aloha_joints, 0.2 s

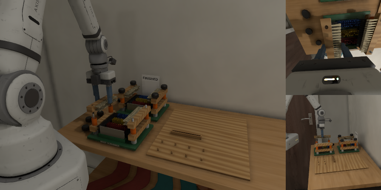R joints -28 25 126 -5 32 13, 422 182 146, -1 -6 -100, 34 -94 5, 51. Torso joints 535. Camera -41 -498 491, 66 65 -38, 69 -72 -2
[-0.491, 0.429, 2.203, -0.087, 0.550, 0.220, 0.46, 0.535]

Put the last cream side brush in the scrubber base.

[-0.494, 0.443, 2.200, -0.089, 0.539, 0.225, 0.37, 0.535]
